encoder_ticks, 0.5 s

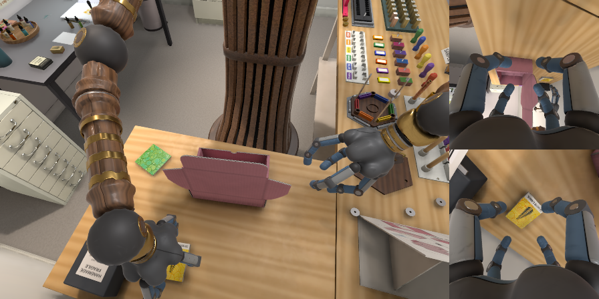R joints 14 63 -73 53 59 -87 -60, 839 -89 86, 0 0 -100, -11 99 0, 102, tips 0 -62 179, 61 0 179, 0 60 179, -60 0 179. L joints 90 58 -104 121 78 -69 -87, 540 263 146, 18 -54 -82, 50 77 -40, 75, tips 0 47 179, 48 0 178, 0 -48 179, -47 0 178. Torso joints 431. Base. Camera 863 107 728, -50 -18 -85, -26 97 -5
2210,2768,1218,2655,2716,1061,1363,102,0,-62,179,61,0,179,0,60,179,-60,0,179,3068,2708,866,3426,2934,1267,1061,75,0,47,179,48,0,178,0,-48,179,-47,0,178,431,0,0,2048

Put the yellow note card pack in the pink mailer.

2176,2737,1223,2573,2698,1128,1322,116,0,-67,179,68,0,179,0,67,178,-67,0,179,3068,2708,865,3426,2934,1268,1062,75,0,47,179,47,0,178,0,-47,179,-47,0,178,431,0,0,2048
